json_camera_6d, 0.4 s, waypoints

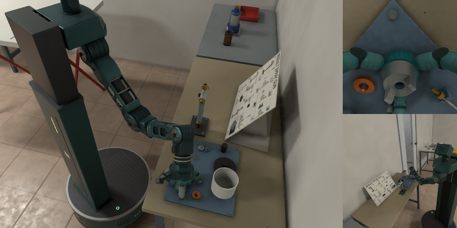R 35 283 1023, -1 71 70, 0 -70 71, 43, tips 0 -31 137, 26 15 137, -25 15 137. Base. Camera 1735, 2 -71 -70
{"arm": {"position": [0.035, 0.283, 1.023], "rotation": [-1.000, -0.009, -0.012, -0.002, -0.705, 0.709], "gripper": 0.043, "thumb": [0.000, -0.031, 0.137], "index": [0.026, 0.015, 0.137], "middle": [-0.025, 0.015, 0.137]}, "base": [0.000, 0.000, 0.000]}

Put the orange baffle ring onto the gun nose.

{"arm": {"position": [0.036, 0.283, 1.023], "rotation": [-1.000, -0.011, -0.012, -0.001, -0.703, 0.711], "gripper": 0.027, "thumb": [0.000, -0.029, 0.136], "index": [0.019, 0.011, 0.134], "middle": [-0.019, 0.011, 0.134]}, "base": [0.000, 0.000, 0.000]}
